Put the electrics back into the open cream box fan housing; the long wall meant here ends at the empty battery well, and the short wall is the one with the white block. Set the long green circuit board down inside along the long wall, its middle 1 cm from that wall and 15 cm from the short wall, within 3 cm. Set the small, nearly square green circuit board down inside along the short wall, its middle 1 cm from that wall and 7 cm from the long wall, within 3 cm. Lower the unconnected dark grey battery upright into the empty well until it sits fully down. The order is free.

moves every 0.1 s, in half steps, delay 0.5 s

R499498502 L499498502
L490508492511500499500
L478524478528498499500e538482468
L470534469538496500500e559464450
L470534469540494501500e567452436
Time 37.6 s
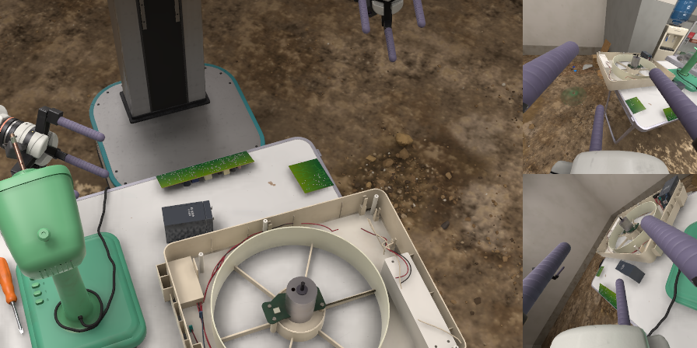C553 R424782463592507461461499408116e306742557 L571774547503507400407464495116e562765708

L471532472540492499500e569450424
L471530474539492498500
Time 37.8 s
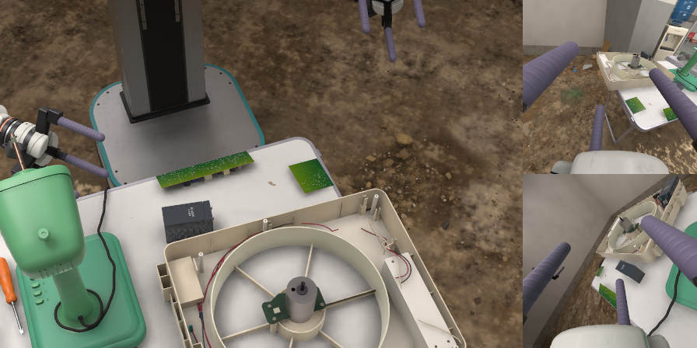C553 R424782463592507461461499408116e306742557 L571775547503508400407464494116e562765708

L472528476535492501500
L474528477533488502500
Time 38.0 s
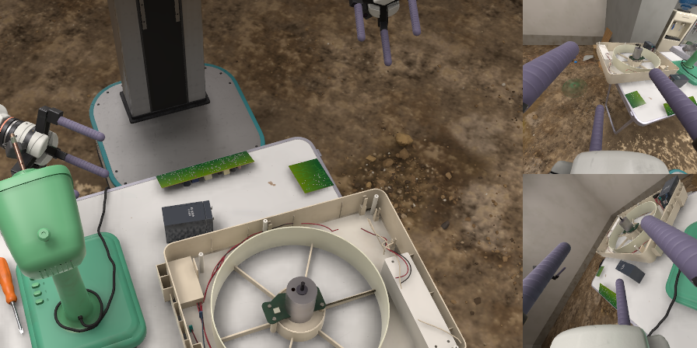C553 R424782463592507461461499408116e306742557 L568778543503521402407466489116e566763705

L475526479529486501500
L477524480529484501500
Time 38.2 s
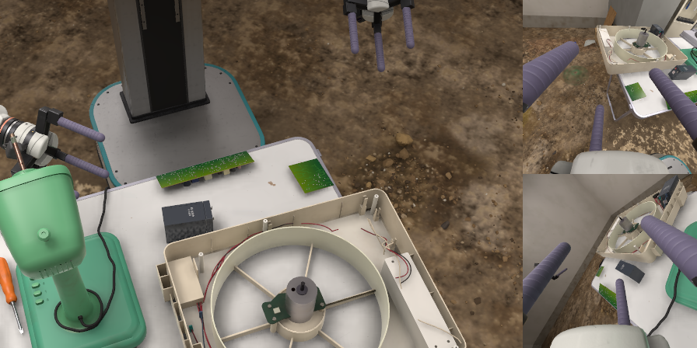C553 R424782463592507461461499408116e306742557 L565782540506536407407468482116e573758698

L479522480527480501500
L479522480525478502500e521452385
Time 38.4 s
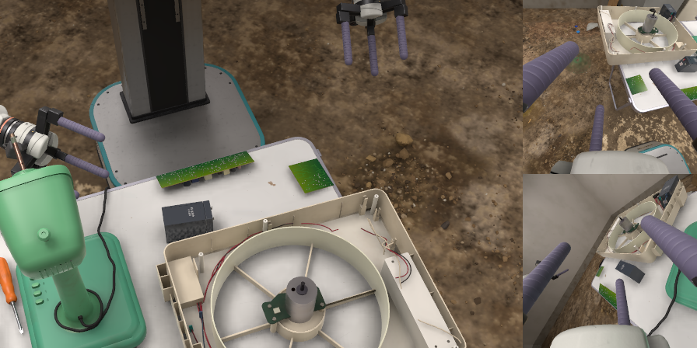C553 R424782463592507461461499408116e306742557 L562786536508548413408471475116e580752689

L478522482524476504500e511466384
L478522482525474502500e504474379
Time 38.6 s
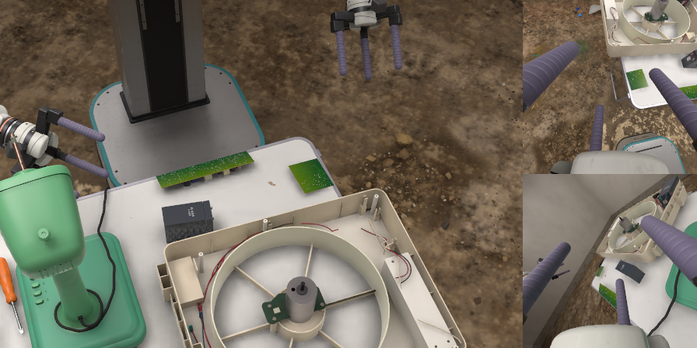C553 R424782463592507461461499408116e306742558 L559789534512559420409474467116e586747679

L477522480523472499500e494478372
L476524477522470497500e484488368
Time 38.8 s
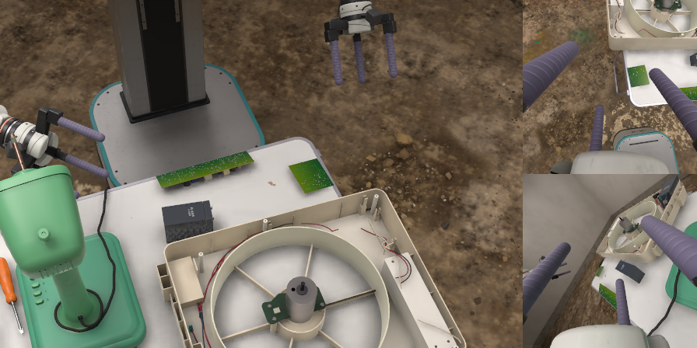C553 R424782463592507461461499408116e306742558 L556792531517567428412477459116e591741667

L476522477523470495500e477492372
L476522477520470492500e467496376
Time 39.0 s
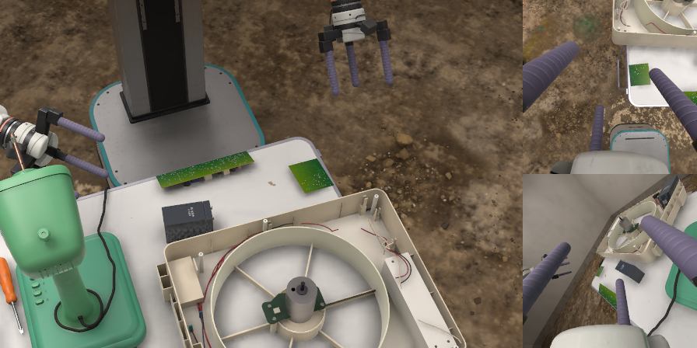C553 R424783463592507461460499408116e305742558 L554794529522573436416481449116e593735654

L476522477518470489500e457504376
L477522480518470485500e450506383
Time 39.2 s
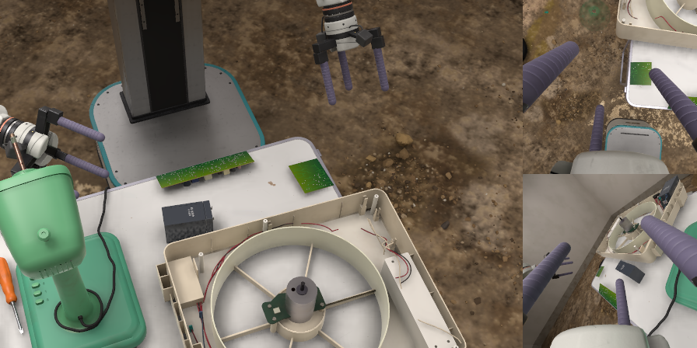C553 R424782463592507461461499408116e306742558 L552797526528579446422485439116e594732641

L477520480514472482500e440500388
L478518478513474479500
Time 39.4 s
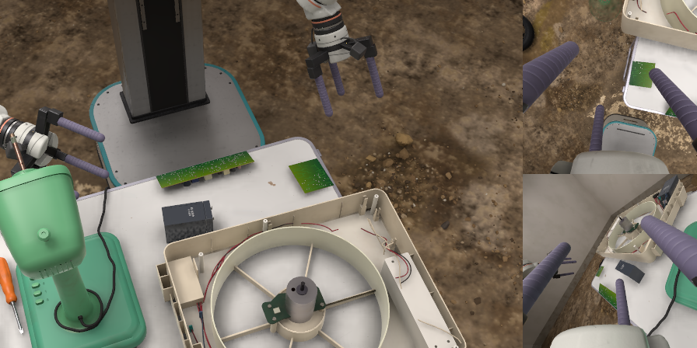C553 R424783463592507461460499408116e305742558 L549800523535583456430492429116e592730627

L478516478513474479500
L478516478512476477500e419498406
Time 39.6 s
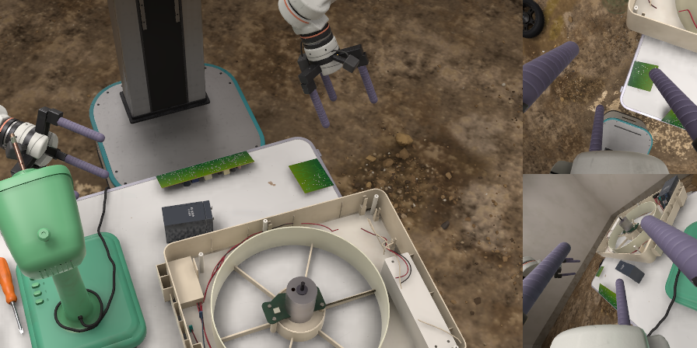C553 R424783463592507461461499408116e305742558 L546803521542585467439500421116e589730613

L480516479513476475500e415506413
L477516480513476475500e407502419
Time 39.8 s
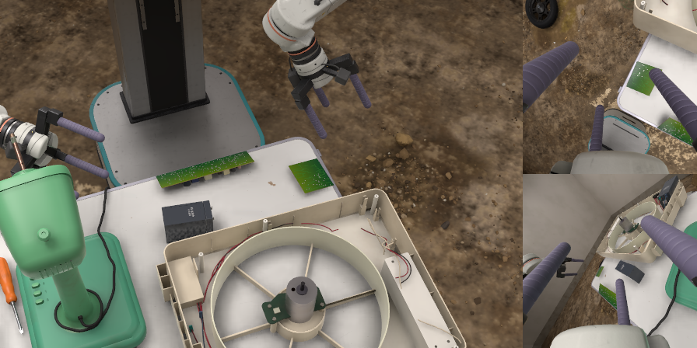C553 R424783463592507461460499408116e305742558 L543805518550584478448509415116e583731600

L477516480513478475500e402508426
L477516480513478475500e398518433
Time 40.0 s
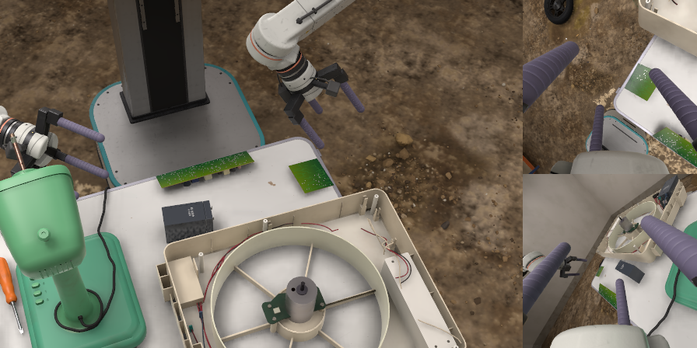C553 R424783463592507461461499408116e305742558 L541807515559580488458517411116e576730589

L477516480512478477500
L479520480509480480500
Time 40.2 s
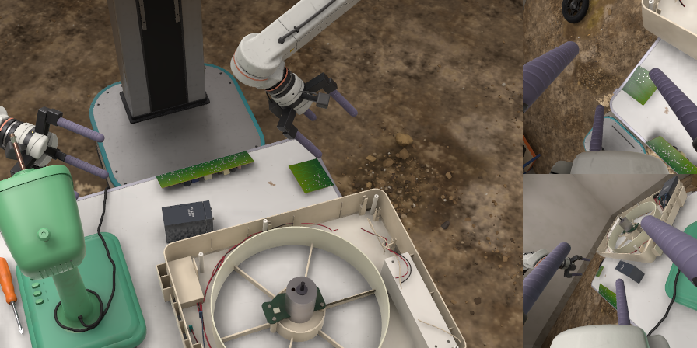C553 R424782463592507461460499408116e305742558 L538810513567575498469526408116e567729578

L485536489505486485500
L491542495503492491500
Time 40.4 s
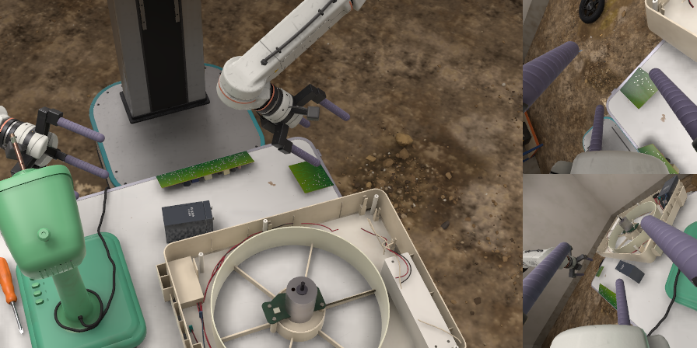C553 R424783463592507461461499408116e305742558 L536811510573567509481533407116e557729569

L498524499
hold
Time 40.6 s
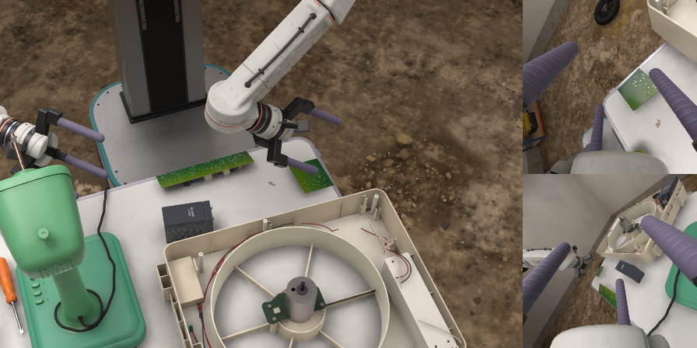C553 R424783463592507461461499408116e305742558 L533814507578559519493539408116e546731561

hold
hold
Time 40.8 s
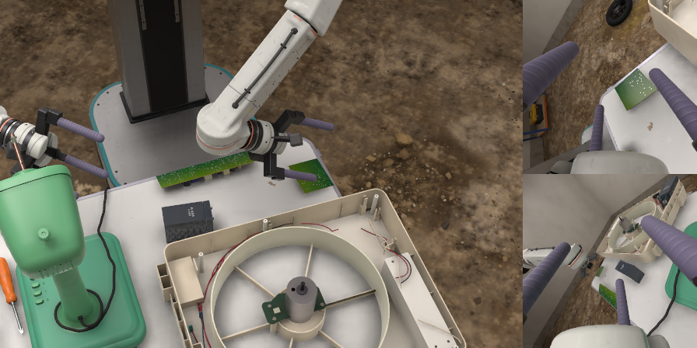C553 R424783463592507461461499408116e305742558 L530817505581552527503542409116e535733556

hold
hold
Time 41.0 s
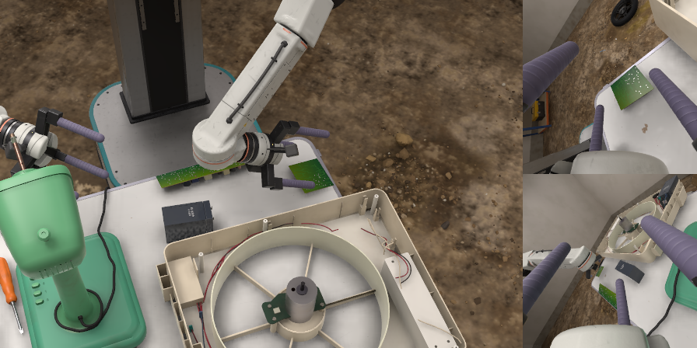C553 R424783463592507461461499408116e305742558 L530821505582549530507544410116e529738554

hold
L503498503
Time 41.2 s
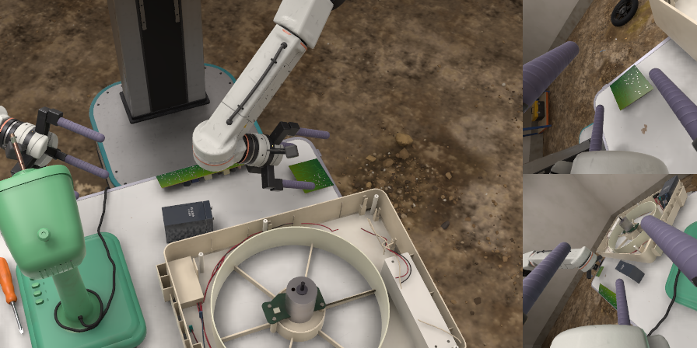C553 R424782463592507461461499408116e305742558 L530821505582550530506543410116e529739554

hold
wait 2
L499526504
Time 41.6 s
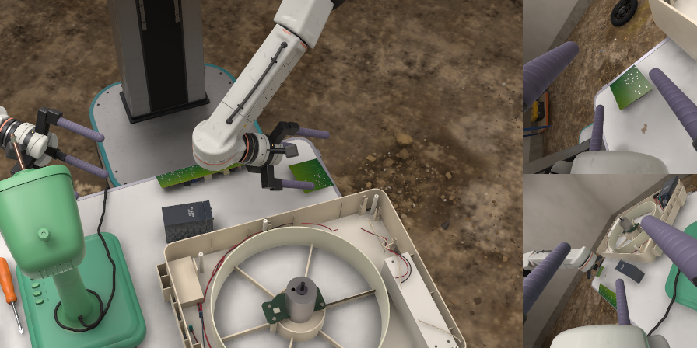C553 R424783463592507461461499408116e305742558 L530821505582550529506543410116e529739554

L497552503
L499554502
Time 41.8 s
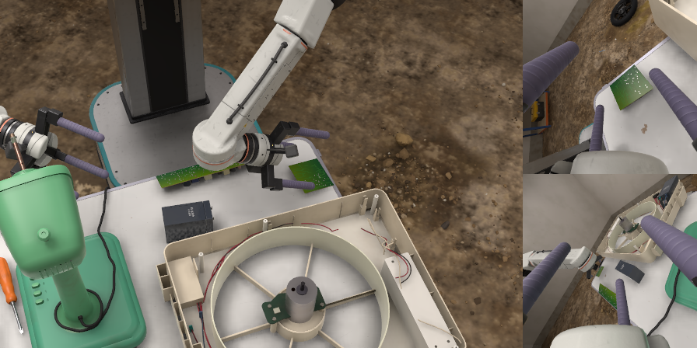C553 R424783463592507461461499408116e305742558 L530821505582550529506543410116e529739554

L501542503500500500474
L501524503
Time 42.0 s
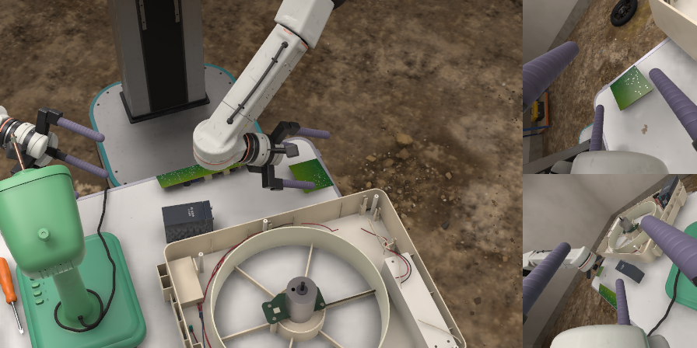C553 R424783463592507461461499408116e305742558 L530821505582550529506543410116e529739554

hold
hold
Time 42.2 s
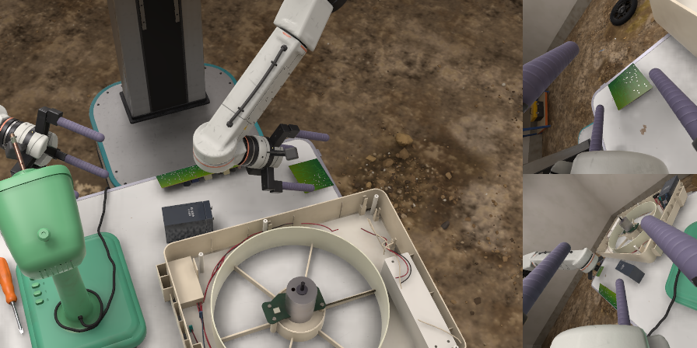C553 R424782463592507461461499408116e305742558 L530826505581550529506543410116e529740554

hold
hold
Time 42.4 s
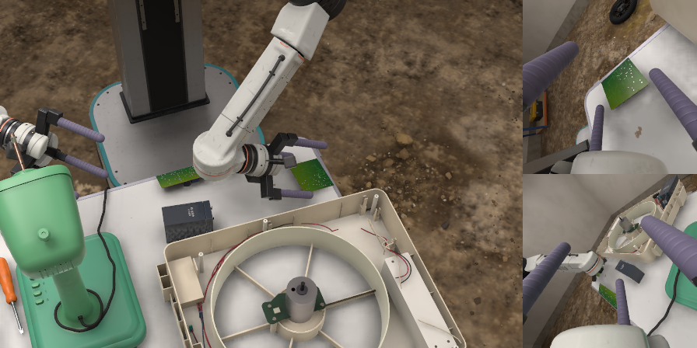C553 R424783463592507461461499408116e305742558 L530831505582550530506543410116e527746553

L501490503
L501456503
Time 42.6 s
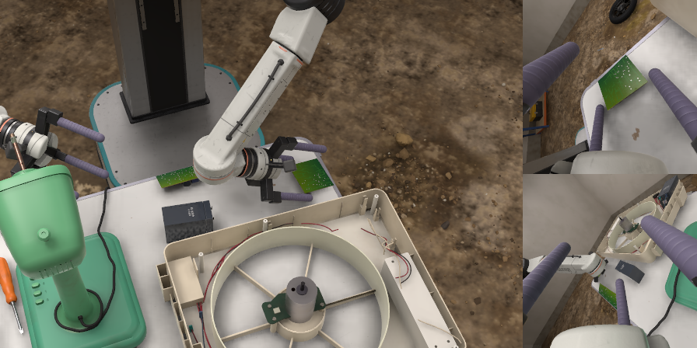C553 R424782463592507461461499408116e305742558 L530833505582549530506544410106e526748553

L501420503
L501404503
L501404503
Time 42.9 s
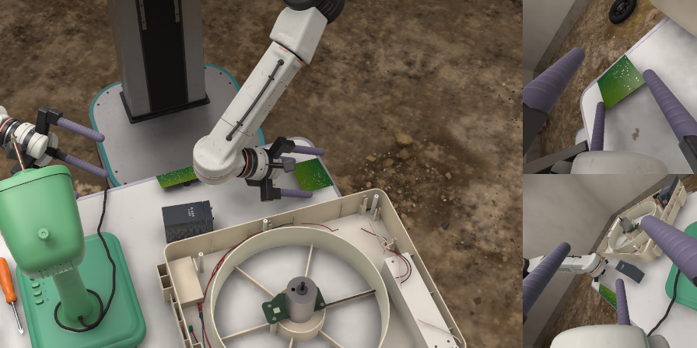C553 R424783463592507461461499408116e305742558 L530833505582550530506543410098e526749553

L504408501499500502500e498424506
L509418497497500508500
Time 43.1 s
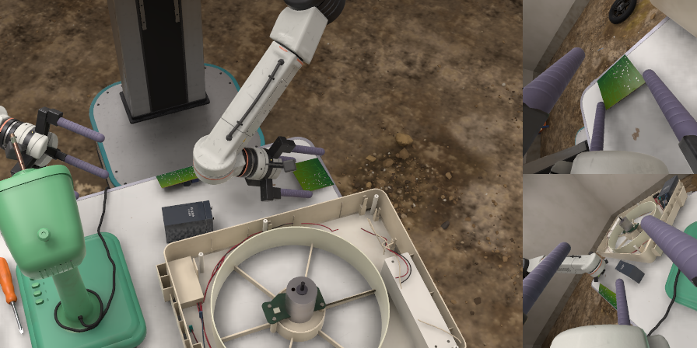C553 R424783463592507461461499408116e305742558 L530833505582550529506543410098e527748553

L524438485494500519500
L540464473487502532500
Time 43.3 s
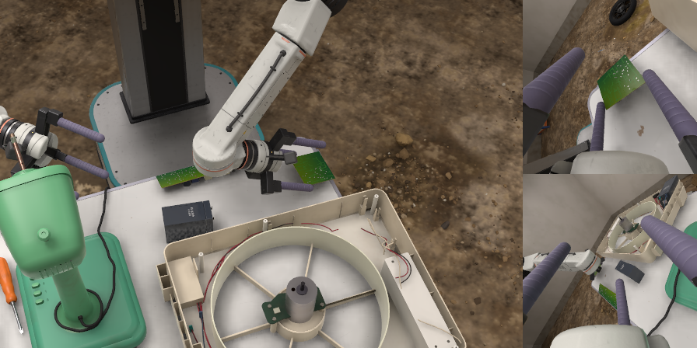C553 R424783463592507461461499408116e305742558 L530824505582550529505543410098e529741554

L557488462481502544500e593504543
L566504454479504552500e595514550
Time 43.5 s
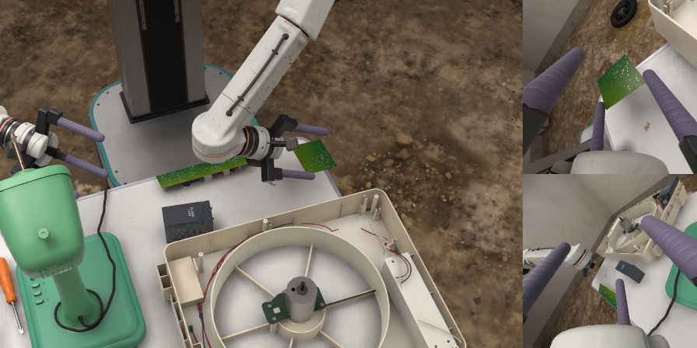C553 R424782463592507461461499408116e305742558 L530814505582550529505543410098e530732554

L567508450477504556500e594526559
L565510450474504559500
